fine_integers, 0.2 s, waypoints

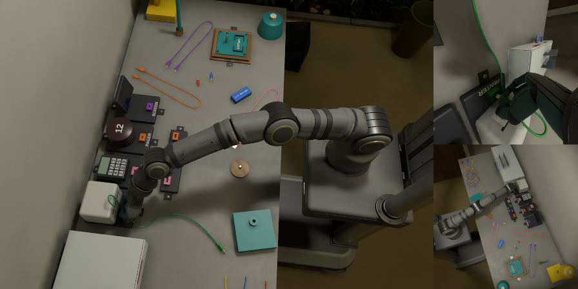R 697 245 42, 66 -13 -74, -9 96 -25, 1, tips 16 29 90, 16 48 92, 5 38 52. Base. Camera 436 509 1047, 2 -44 -90, -99 -12 4
69730,24543,4239,-2284,24134,-2610,140,1557,2929,9046,1617,4838,9159,528,3820,5226,0,0,0

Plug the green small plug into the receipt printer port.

69860,24620,4188,-2254,23963,-2623,0,1624,3857,8552,1728,3944,8647,531,3745,5283,0,0,-1
